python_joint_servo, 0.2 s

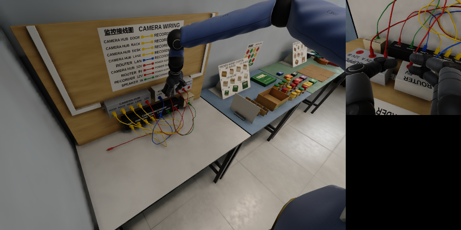R joints 101 44 -118 93 -71 -12 50, 864 -409 260, 21 -23 -95, 4 97 -23, 24, tips 0 -24 159, 15 22 160, -15 23 160. Torso joints 888. Base. Camera 288 185 822, 51 -53 -68, -68 -73 6
arm.servo_j([1.756, 0.760, -2.058, 1.631, -1.242, -0.212, 0.878])
arm.gripper.move(0.024)
arm.move_thumb(0.000, -0.024, 0.159)
arm.move_index(0.015, 0.022, 0.160)
arm.move_middle(-0.015, 0.023, 0.160)
torso.move(0.888)
base.move(0.000, 0.000, 0.000)

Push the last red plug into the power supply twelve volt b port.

arm.servo_j([1.761, 0.727, -2.036, 1.696, -1.229, -0.203, 0.825])
arm.move_thumb(0.000, -0.025, 0.159)
arm.move_middle(-0.015, 0.024, 0.160)
